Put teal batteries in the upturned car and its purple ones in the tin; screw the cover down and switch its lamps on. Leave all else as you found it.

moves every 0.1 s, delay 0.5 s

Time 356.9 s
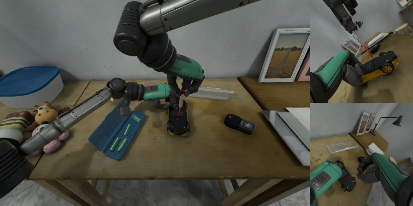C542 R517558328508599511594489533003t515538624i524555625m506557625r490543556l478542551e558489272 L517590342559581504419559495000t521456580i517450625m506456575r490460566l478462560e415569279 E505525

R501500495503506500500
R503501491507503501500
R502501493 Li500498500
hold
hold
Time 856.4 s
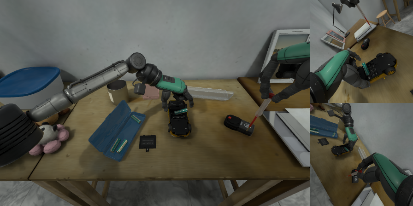C542 R563547308501600501455499590003t515538625i524555625m507557625r490543556l478542551e624534228 L520587341522598499403522504054t515500625i515407625m506457574r490459566l479461559e423553290 E505525

hold
Rt503511496m499496498
hold
L498499499t500495500i500506500
Rt503509497i498494498 L496498499t500490500i500511500
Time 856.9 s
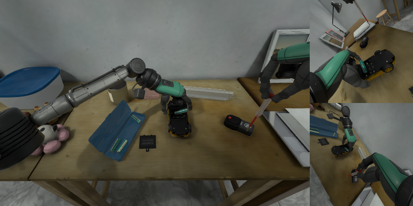C542 R563547308501600501455499590003t515538625i524555625m507557625r490543556l478542551e624534228 L520591341522597499403522504054t515500625i515407625m506457574r490459566l479461559e423555290 E505525

Rt502508498i498495498m500497499 L495498499t500489500i500512500
Lt500490500i500511500
Lt500496500i500499500
Lt501498500i501503500m500500499
Lt501494500i501508500m500500497r500500497l500500498
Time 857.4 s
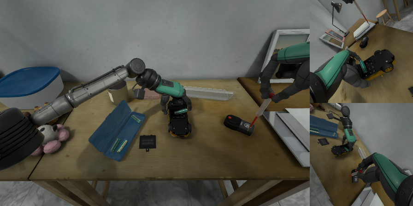C542 R563547308501600501455499590002t515538624i524555625m506557625r490543556l478542551e624534228 L519591341522597499403522504049t515498625i515410625m506457574r490459566l479461559e423555290 E505525

Lt501491499i501513499
Li500510499m500500497r500500497l501500497
Lt501487499i501512499m500500497r499500497
Lt500487499i501512499m500500497l500500498
L500499499t500487499m500500497r500500497l500500498
